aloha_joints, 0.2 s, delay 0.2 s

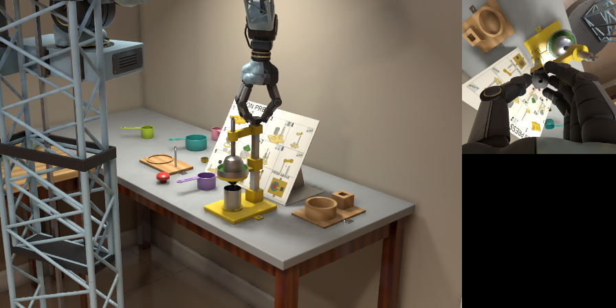R joints 96 68 65 124 100 -58 73, 419 -366 306, -3 4 -100, -58 81 5, 30, tips 0 -25 176, 30 18 177, 0 28 179, -30 19 176. Torso joints 774. Base. Camera -1373 -1223 851, 84 44 -32, 47 -88 1
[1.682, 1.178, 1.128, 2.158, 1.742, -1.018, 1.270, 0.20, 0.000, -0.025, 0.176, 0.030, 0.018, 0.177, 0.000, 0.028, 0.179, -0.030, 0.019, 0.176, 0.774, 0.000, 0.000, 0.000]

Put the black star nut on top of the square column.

[1.681, 1.135, 1.093, 2.164, 1.774, -0.940, 1.931, 0.10, 0.000, -0.018, 0.174, 0.030, 0.018, 0.177, 0.000, 0.016, 0.175, -0.030, 0.019, 0.176, 0.773, 0.000, 0.000, 0.000]
